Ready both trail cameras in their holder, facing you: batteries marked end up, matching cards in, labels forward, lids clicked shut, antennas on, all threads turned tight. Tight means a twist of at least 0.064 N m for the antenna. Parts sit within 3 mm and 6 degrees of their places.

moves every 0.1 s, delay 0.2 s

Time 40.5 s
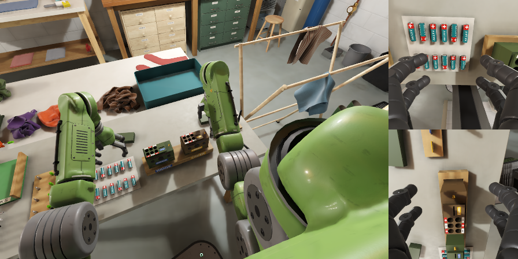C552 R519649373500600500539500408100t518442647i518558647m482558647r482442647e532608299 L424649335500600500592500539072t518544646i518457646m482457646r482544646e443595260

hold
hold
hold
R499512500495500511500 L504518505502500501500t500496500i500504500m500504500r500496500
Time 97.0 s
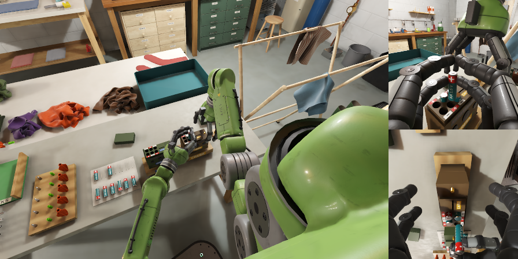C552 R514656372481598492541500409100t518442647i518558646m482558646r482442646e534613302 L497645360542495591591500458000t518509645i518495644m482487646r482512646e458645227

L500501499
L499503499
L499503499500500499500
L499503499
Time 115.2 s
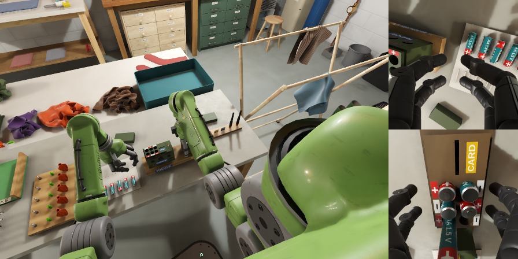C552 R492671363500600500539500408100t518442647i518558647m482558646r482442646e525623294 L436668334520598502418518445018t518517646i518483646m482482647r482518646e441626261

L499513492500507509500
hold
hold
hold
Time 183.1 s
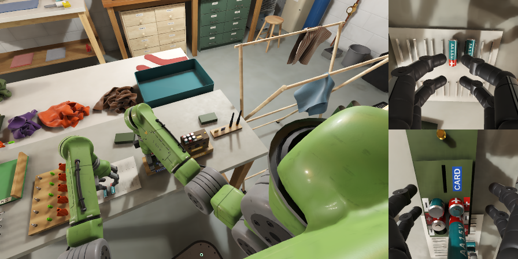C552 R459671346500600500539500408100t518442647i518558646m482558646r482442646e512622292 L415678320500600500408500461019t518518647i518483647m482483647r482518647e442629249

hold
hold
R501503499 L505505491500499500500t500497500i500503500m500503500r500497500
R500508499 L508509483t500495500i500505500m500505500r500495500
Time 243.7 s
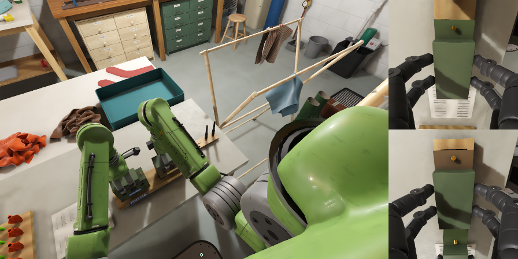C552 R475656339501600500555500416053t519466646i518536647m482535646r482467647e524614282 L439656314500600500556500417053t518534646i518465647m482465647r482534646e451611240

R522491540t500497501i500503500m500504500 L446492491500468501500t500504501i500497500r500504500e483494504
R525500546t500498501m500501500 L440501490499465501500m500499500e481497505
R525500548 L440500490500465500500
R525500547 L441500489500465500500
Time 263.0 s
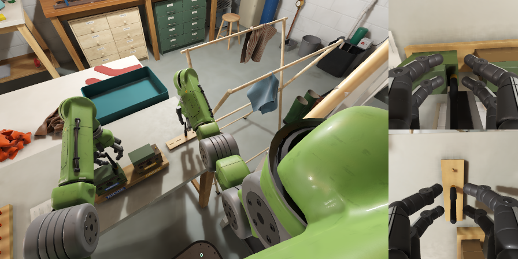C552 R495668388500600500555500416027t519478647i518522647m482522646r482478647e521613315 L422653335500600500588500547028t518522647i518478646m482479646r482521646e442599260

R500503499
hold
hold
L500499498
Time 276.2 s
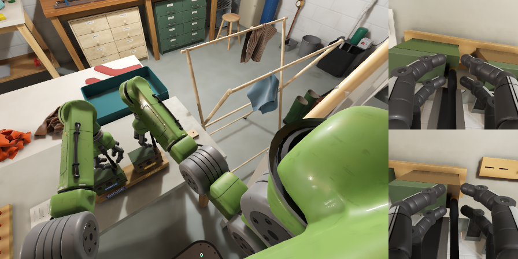C552 R459652355500600500577500564018t519483646i518517647m482518646r482483646e509604298 L423653332500600500577500564017t518516647i518483647m482483647r482517647e444598257

Rt500502499i500497499m500497499r500503499 Lt500495498i500508497m500508497r500492497
Rt500504498i500493497m500493497r500507497 Lt500495498i500508497m500508497r500491497
Ri500493497m500492497 Lm500508497r500492497
Rt500504499i500493498m500492497r500507498
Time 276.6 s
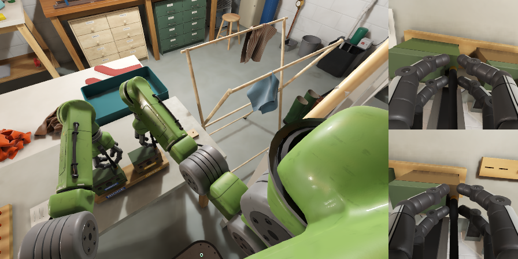C552 R459652355500600500577500564008t519488646i518512647m482514647r482486646e509604298 L423652332501600500577500564008t518512646i518488646m482486646r482514646e443598257

Ri500496499m500492497r500507498
hold
hold
hold
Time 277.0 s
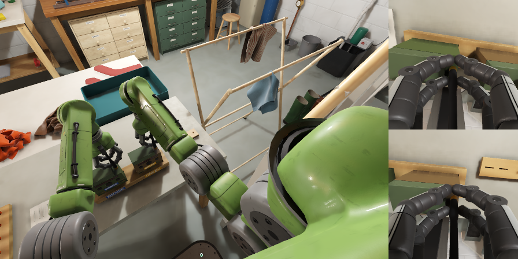C552 R459652355500600500577500564000t519492645i518506644m482513646r482488646e509604298 L423653331501600500577500564000t518508645i518494644m482487646r482513646e443598257

R501499499500503500500 L501499499500504500500
R503499501500522500500 L503499501500522500500
R506499503500542500500 L506499502501542500500
R508499502500551500500 L508499502501551500500
R509499500500552500500 L509499500500552501500
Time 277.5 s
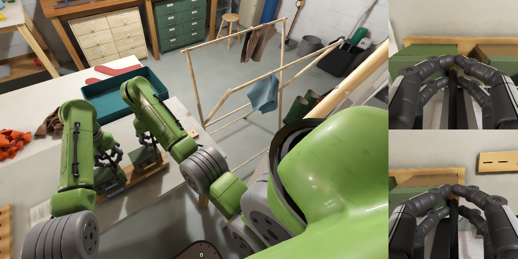C552 R460652356500600500589500545000t519492645i518506644m482513646r482488646e510604298 L424652332501600500589500545000t518508645i518494644m482487646r482513646e444598258

R509499499500552500500 L509499499500552500500
R509499497500552500500 L509499497500552500500
R508499495500553499500 L508499495500552500500
R507499494500552499500e502505498 L507499494500552500500
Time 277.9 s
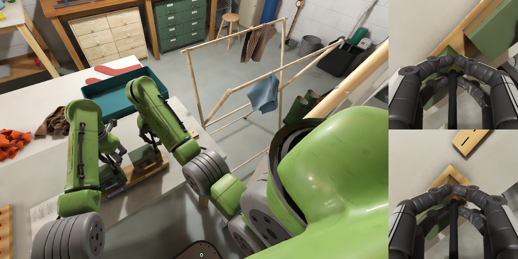C552 R463652356499600500595501468000t519492645i518506644m482513646r482487646e511609298 L428653333500600500595500467000t518508645i518494644m482487646r482513646e445601258

R506500493500552500500 L506500492500552500500
R505499491500552500500e504500495 L505499491500553500500
R503499491499552500500e503495495 L503499491500552500500
R501500491499552500500e502496495 L501499491500552500500
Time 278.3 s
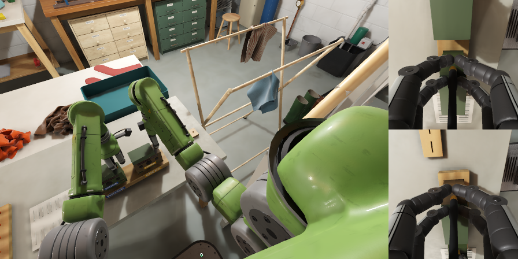C552 R466652354500600500543501410000t519492645i518506644m482513646r482487646e513612297 L431652330500600500543500410000t518508645i518494644m482487646r482513646e446605256

R499499491500552500500e501499496 L499500490500552500500e499505500
R498499491500552500500e499499498 L498500491500552500500e499506497
R496500491500553500500e499499497 L496499491500552501500e499504496
R495499492500553500500e498499499 L495499492500552501500e498501496
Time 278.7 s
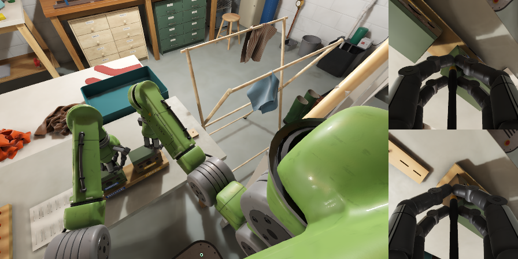C552 R466652350500600500466500406000t519492645i518506644m482513646r482487646e514611294 L431652327501600500465501406000t518508645i518494644m482487646r482513646e446610254

R494499493500552500500e496500500 L493499494500552500500e497498498
R492499495500552500500e495501502 L492500495500552500500e497499500
R492499497500552501500e495500503 L492500496500552501500e497500501
R492499498500552501500e498499502 L492499498500553501500e497501502
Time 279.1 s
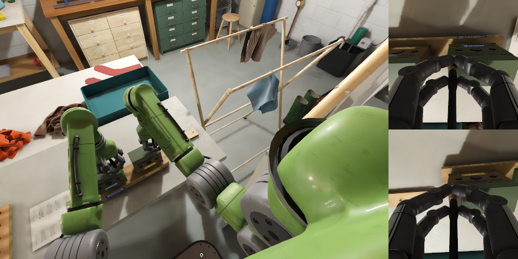C552 R463652347500600500409500459000t519492645i518506644m482513646r482487646e514611292 L428652324501600501409501459000t518508645i518494644m482487646r482513646e446611252

R492499500500552500500 L492499499500552500500
R492499501499552500500e492501506 L492500501500552500500e496499504
R493500503500552501500e496498504 L493499503500552501500e496498506
R494500504500553501500e498497502 L494499504500552501500e496501508
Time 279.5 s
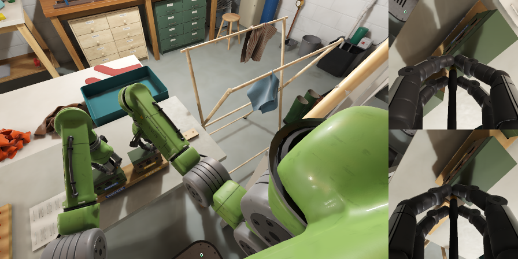C552 R460652347500600500407500537000t519492645i518506644m482513646r482487646e511611294 L424652324501600500407501537000t518508645i518494644m482487646r482513646e444611252

R495499505500553500500e498497503 L495499505500551500500e496502508
R496499507500552500500 L496500505500547500500
R498499507500552500500 L498500503501529500500
R500499506500549500500 L500499500501510500500
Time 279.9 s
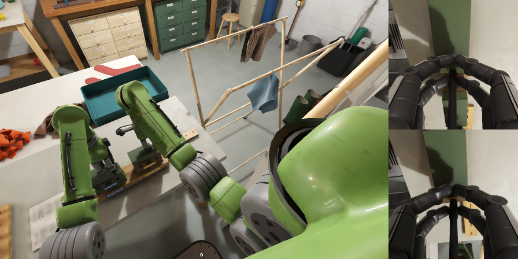C552 R457651350500600500462500592000t519492645i518506644m482513646r482487646e509609296 L422652326500600500460501592000t518508645i518494644m482487646r482513646e443610255

R501500503500530500500
R501499500501510500500
R501499499
hold
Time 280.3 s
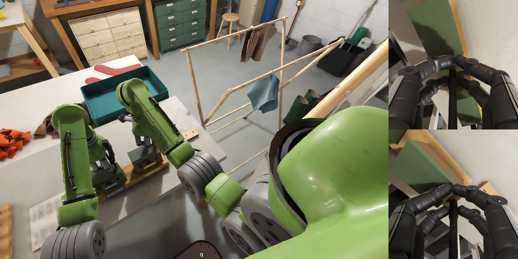C552 R457652352500600499517501598000t519492645i518506644m482513646r482487646e507612298 L422652327501600500476500597000t518508645i518494644m482487646r482513646e443611256

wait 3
R501500499
hold
hold
Rt500500499i500501500m500494498r500506498 Lt500501500i500499500m500506498r500494498
Rt500495501i500506501m500499499r500501499 Lt500505501i500494501m500501499r500499499
Rt500490501i500512502m500505500r500495500 Lt500510501i500489502m500495500r500505500
Rt500489502i500513503m500507501r500493501 Lt500511502i500488503m500493501r500507501
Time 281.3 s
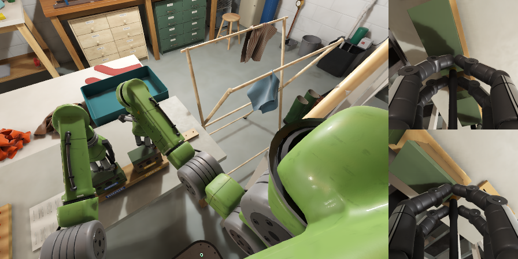C552 R457652352500600500517500599000t519491645i518506644m482513646r482487646e508612298 L422652327501600500476500597000t518509645i518493644m482487646r482513646e443612256

Ri500509502m500507501r500493501 Lt500507501i500491502m500493501r500507501
Ri500505501m500504501r500496501 Lm500496501r500504501
R500499499
hold
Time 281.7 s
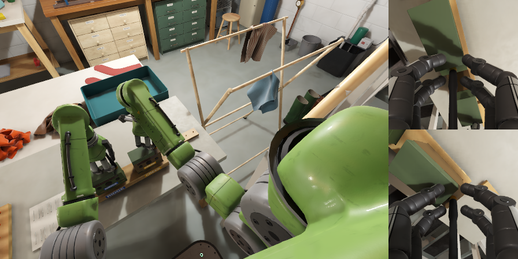C552 R457652352500600500517500599022t519480647i518519647m482519647r482481647e508613298 L422652327501600500476500597022t518519647i518481647m482481647r482520647e443612256

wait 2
R501499497500488500500
R500499494500467500500
R501499491500453500500e502500496 L501499497500489500500
R502499491500449500500 L502499494500469500500
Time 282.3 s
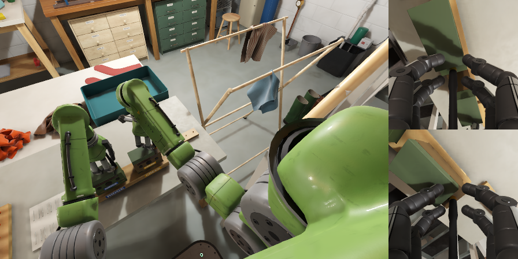C552 R457652352500600500510500599024t519480647i518520647m482520647r482480647e508612298 L422652327501600500476500597023t518520646i518480647m482480647r482520647e443611256

R504500491500448500500 L504499492500454500500
R506499492500448500500 L506500492500449500500
R507499494500448500500 L507499494500448500500
R508499495500447500500 L508499495500448500500
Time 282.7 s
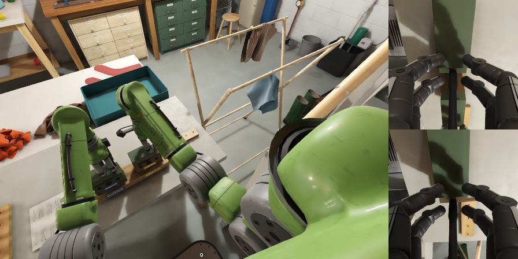C552 R458652349500600500439500580024t519480647i518520647m482520647r482480647e510611295 L423652325500600500439500579023t518520646i518480647m482480647r482520647e444610253

R508499497500448500500 L508499497500448500500
R509499499500448500500 L509500499500448499500
R509499500500448500500e505487497 L509500500500448499500e501495500
R508500502500448499500 L508499502500448500500
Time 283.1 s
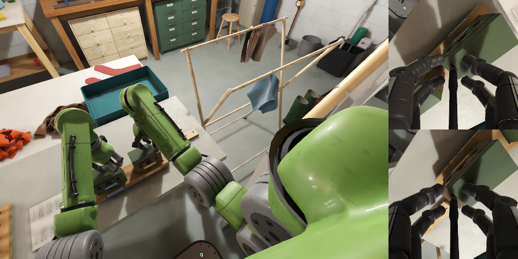C552 R461652347499600500401499512024t519480647i518520647m482520647r482480647e513608293 L426652324500600500401500512024t518520646i518480647m482480647r482520647e445606250

R507500503501448500500e502496501 L508499503500448500500e501496502
R507500504501448500500e502503502 L507499504500448499500
R506498506500448500500e500502504 L505499506500448499500e500494503
R504499507500448500500 L504499507500448500500
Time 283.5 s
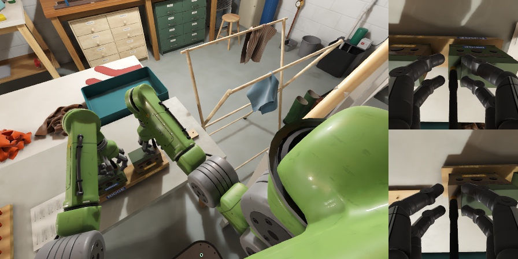C552 R464653348500600500422500437024t519480647i518520647m482520647r482480647e515606292 L429653325500600500422500437024t518520646i518480647m482480647r482520647e447604250

R503500507500447500500e498498505 L502500507500448500500
R501498507501448500500e498501504 L501498507500448500500e499491508
R499499507501448500500e498502503 L500499506500448500500e498497509
R498500507501448500500e497502504 L498499506500448500500e498497508
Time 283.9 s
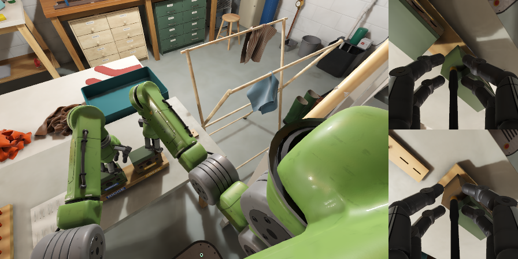C552 R466653351500600499491499400024t519480647i518520647m482520647r482480647e515606293 L431653328500600500490500400024t518520646i518480647m482480647r482520647e447601253

R496498506500448500500e497502504 L496499506501447500500e497497508
R494498505500448500500e496500505 L494499505501447500500e496498507
R493499504500447500500 L493499504500448500500e496500507
R493499503501447500500e496494504 L492499503500448500500e496498506
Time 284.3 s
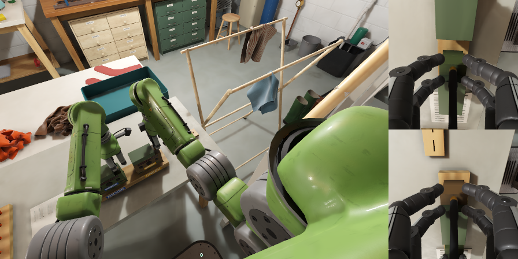C552 R465653355499600500564500423024t519480647i518520647m482520647r482480647e513606296 L430653331500600500565500424024t518520646i518480647m482480647r482520647e446598256

R492499500501448500500e497500502 L492500500501448500500e496500503
R492500498500448500500e496502501 L492499498501448500500e496502502
R492498497500448500500e496500502 L493499497500448500500e496501501
R493499495500448500500e497501502 L493499495500448500500e497497500
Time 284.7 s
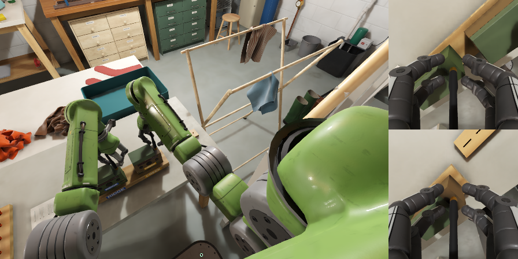C552 R462653356500600500600500493024t519480647i518520647m482520647r482480647e511604298 L426653333500600500600500493024t518520646i518480647m482480647r482520647e444598258

R495499495500459500500 L495499495500459500500
R498499497500480500500 L498499497500480500500
hold
hold
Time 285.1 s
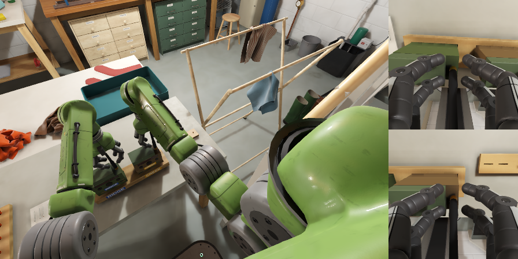C552 R459653355500600500579500561024t519480647i518520647m482520647r482480647e510604298 L424653332501600500579500561024t518520646i518480647m482480647r482520647e444597257

hold
R501499500t500505500i500494500m500494500r500506500 Lt500495500i500506500m500506500r500494500
R501499500501501500500 L501500498500501501500
Rt500505500i500494500m500494500r500506500 Lt500495500m500506500r500494500
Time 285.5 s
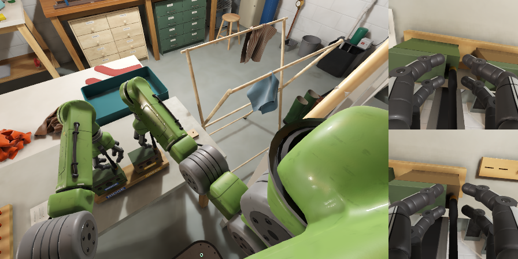C552 R459653355500600500576500564024t519480647i518520647m482520647r482480647e509603298 L423653332500600500576500564023t518520646i518480647m482480647r482520647e443597257

R500499498t500505500i500495500m500495500r500505500 Lt500495500i500505499m500505499r500495499
Rt500503499i500495498m500495498r500506498 L500499499t500497499i500506498m500506498r500494498
Rt500505498i500492497m500492497r500509496 Lt500495498i500509497m500509497r500491497
Li500507497r500491496
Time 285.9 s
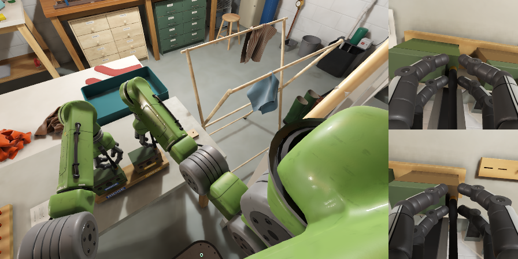C552 R459652355500600500577500564010t519487647i518513647m482514647r482485647e509604298 L423653332500600500577500564010t518513646i518487647m482486647r482514647e444597257

Rt500505499i500493498m500491497r500510497 Lt500496499i500506498m500509497r500490497
Rr500510497 Li500503499
Rm500491497 Lr500491497
Rt500497501i500506502m500499500r500502499 Lt500503502i500494503m500502500r500499500
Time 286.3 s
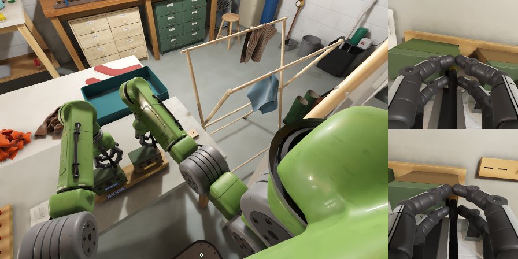C552 R459653355500600500577500564000t519491645i518506644m482512646r482487647e509604298 L423653332500600500577500564000t518509645i518494644m482487647r482513647e444597257

Rt500497501
Rr500503499 Lr500498499
R501499499500503500500m500498500 L501499499500503500500m500503499r500497499
R504499501500522500500m500497500r500504499 L503499501500522500500m500504499
R507499502500542501500m500497499r500505499 L506500503500542500500r500496499
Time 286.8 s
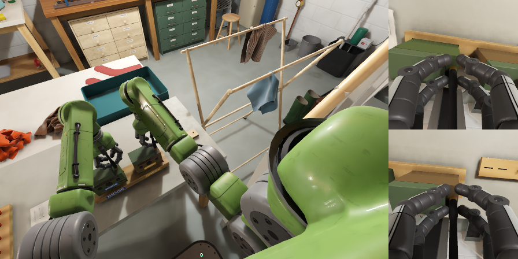C552 R459652355500600500577500564005t519489646i518510646m482513647r482486647e509604298 L423653332500600500577500564006t518511647i518489646m482486647r482514647e444597257

R508499502500550501500m500496499 L508500502500551500500m500504499
R509500501500552500500m500496498 L509499500500552500500r500495499
R509500499500553500500m500496498r500506498e500504502 L509500498500552500500m500505498e503512502
R508500497500552500500m500495498 L509500497500552500500r500495498
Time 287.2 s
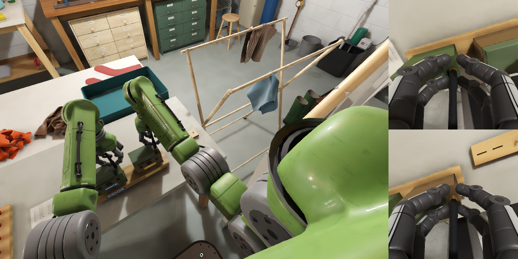C552 R461652356499600500599501517006t519489646i518511646m482513648r482486647e510607298 L425653333500600500599500516007t518511647i518489647m482487647r482514647e444599258

R508499495500552500500r500506498 L508499495500553500500m500506498r500495498
R507499493499552500500r500506498 L507499494500552500500r500494498
R506500492499552500500m500494498 L506500492500552500500
R504499492500552500500e502504496 L504500491499552500500m500507498
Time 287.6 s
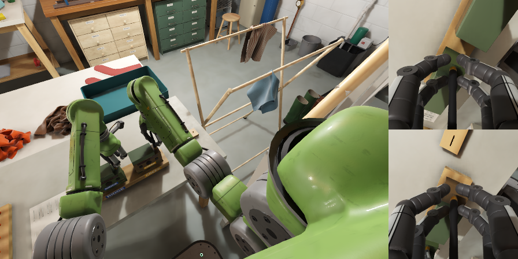C552 R465652356499600501581501441006t519489646i518511646m482513647r482487647e512609297 L429652332500600500580500441007t518511647i518489647m482487647r482513647e446603257

R502499491500552500500m500493498r500506498 L503500491499552500500
R501500490500552500500m500493497e502499495 L501500491500552500500m500507497r500493497
R499499491500552500500r500507497e501495495 L499500490500552500500m500507497
R497499491499553500500m500492497e500497497 L498500491499552500500m500508497e499505499
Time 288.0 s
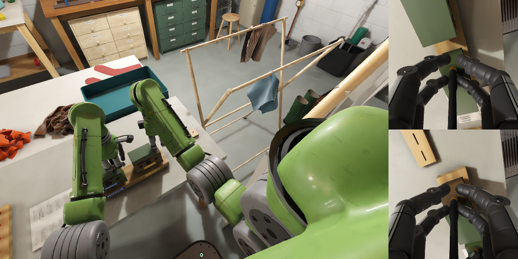C552 R466652352499600500514501401006t519489646i518511646m482514647r482488647e514613295 L431652329500600500514500401007t518511647i518489647m482487647r482513647e446607255

R496500492499553500500e499499498 L496499492499553500500e499499500
R495500493500552500500m500492497e498498498 L495499492500552500500m500508497e498503496
R494499494500552500500m500491497e497499499 L494499493500552500500m500508497r500492497e498503497
R493499495500552500500r500507497e496500501 L493499495500552500500e497500499
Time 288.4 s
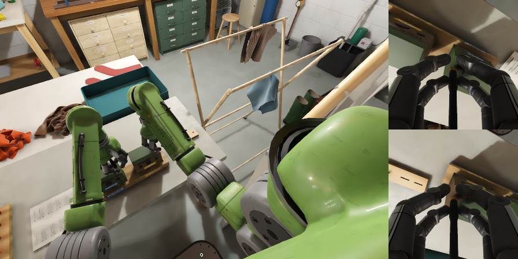C552 R465652349500600500439500421006t519489646i518511646m482513647r482488647e514612293 L430653326500600500439500421007t518511647i518489647m482487647r482513647e446610253

R492499497500553501500e497499502 L492500497500552500500m500509497r500491497e496501501
R492499499500552501500r500508497e498498501 L492500499500552501500e496501502
R492499501500552500500m500490496e497497502 L492499500500553501500m500509496e496501504
R493500502500552500500e496496503 L492499502500552500500e496500505
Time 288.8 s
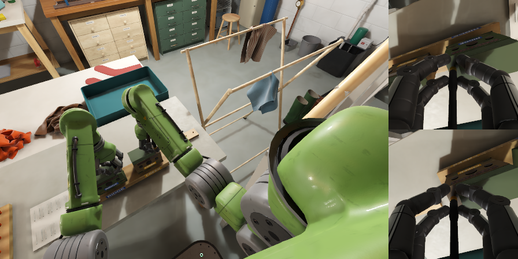C552 R462652347500600500401500488006t519489646i518511646m482513647r482488647e513611293 L427653324500600500401500488007t518511647i518489647m482487647r482513647e445611252

R494499504500553500500e497497502 L493500504500552500500m500510496r500491496e496499506
R494499505500553501500m500489496 L494499505500552501500r500490496
R495499506500553501500r500509497e496504505 L496499505500552501500e497501508
R497499507500552501500e497499504 L497499506500547500500m500511496e497500507
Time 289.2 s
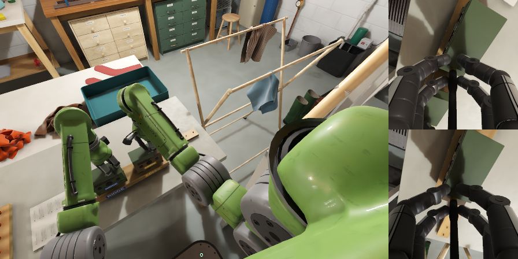C552 R459652348500600500422500563006t519489646i518511646m482513647r482487647e511609294 L423653325500600500422500563007t518511647i518489647m482487647r482513647e444611253

R500499507500552500500 L499499503500528500500
R501499507500549500500 L501499500501510500500
R501499504500530500500r500510496 Lm500511496
R501499500500510500500r500511496 Lr500489496
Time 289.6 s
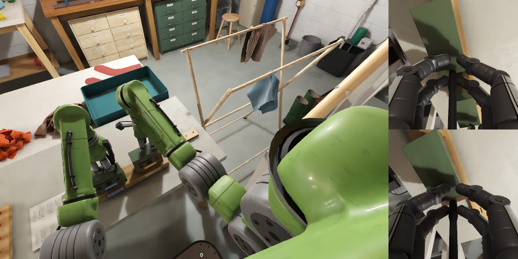C552 R457652351500600500491500600006t519489646i518511646m482512647r482487647e508610297 L422652327500600499475501597007t518511647i518489647m482487647r482513647e443611256

Rm500489496e498513503 Lm500512496
Rr500511496e498513503
Re498510502
Rr500511496e498510502 Lm500512495
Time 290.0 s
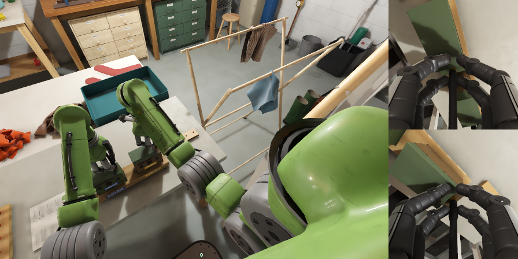C552 R457652353500600500518500598006t519489646i518511646m482512647r482487647e508612298 L422652327500600500477500597007t518511647i518489647m482487647r482513647e443611255

Rr500512496 Lr500488495
hold
Rt500496501i500503501m500492496r500509496 Lt500503500i500497500m500510495r500490495
Rt500491500i500509500m500498496r500502496 Lt500508500i500492500m500503496r500497496
